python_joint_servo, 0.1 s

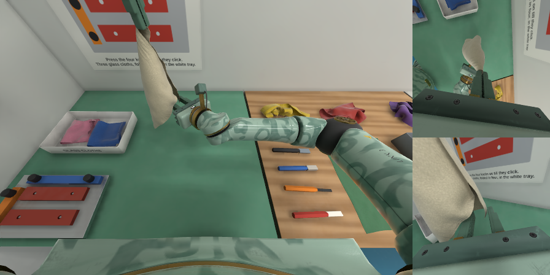R joints 76 19 -89 107 5 -56 95, 553 103 962, 74 64 -19, 65 -76 0, 30. L joints 138 28 -97 83 156 -118 158, 524 133 1198, 16 -6 -99, 87 -46 17, 2. Torso joints 267. Base. Head 0 55. Camera 168 0 1291, 57 0 -82, 0 -100 0
right.servo_j([1.319, 0.337, -1.561, 1.875, 0.087, -0.980, 1.662])
right.gripper.move(0.030)
left.servo_j([2.409, 0.486, -1.700, 1.443, 2.722, -2.068, 2.762])
left.gripper.move(0.002)
torso.move(0.267)
base.move(0.000, 0.000, 0.000)
head.move(-0.001, 0.960)

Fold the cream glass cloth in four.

right.servo_j([1.322, 0.332, -1.559, 1.855, 0.085, -0.964, 1.659])
right.gripper.move(0.016)
left.gripper.move(0.004)
head.move(-0.004, 0.961)
